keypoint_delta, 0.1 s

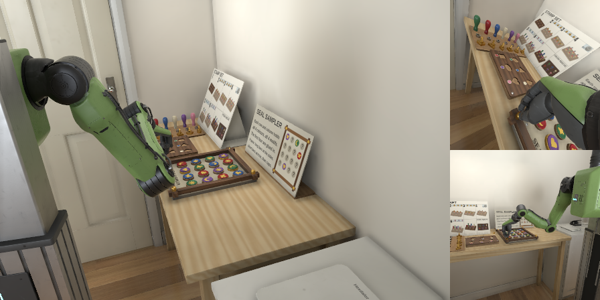R -280 500 1191, 0 100 0, 56 0 83, 0, tips 15 41 125, 24 56 125, 6 52 126, -10 40 66. Base. Camera 561, -3 39 92, 100 7 0

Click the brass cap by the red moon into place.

R500502500498500496503500504t500502500i500495500m500499500r500500500 B500500500
